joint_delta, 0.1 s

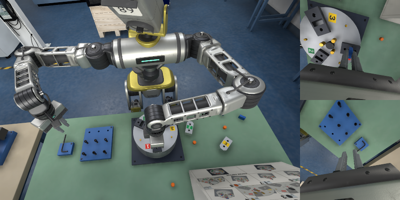R joints 79 98 -71 126 -84 96 -30, 289 -401 182, -1 0 -100, 86 -52 0, 20. L joints 97 14 -97 101 -85 84 -4, 378 -9 139, 0 0 -100, 100 -1 0, 11. Torso joints 393. Base. Camera 610 -21 757, -59 0 -81, 9 99 -6

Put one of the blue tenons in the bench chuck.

L497502499502497496498489 B500500500
